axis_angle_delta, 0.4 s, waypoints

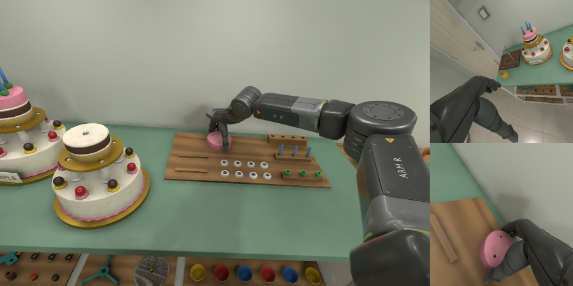R 628 -449 31, 0 0 -100, 99 -13 0, 96, tips 15 -9 124, 21 100 126, 4 103 125, -12 101 122, -28 103 103. L 462 372 356, 0 0 -100, -100 0 0, 96, tips 15 12 123, 21 -106 124, 4 -106 125, -13 -107 122, -28 -104 102. Base. Head -35 30. Camera 141 -52 475, 63 -50 -59, -57 -82 8

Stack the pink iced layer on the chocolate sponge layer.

right position: 0.0 0.0 0.0; gripper: 7.2; thumb: 0.0 0.5 0.0; index: 0.0 -0.2 0.0; middle: 0.0 -0.9 0.0; ring: 0.0 -0.8 0.0; little: 0.0 -0.3 0.2
left rotation: -1.00 -0.01 0.03 0.1
base: 0.0 0.0 0.0
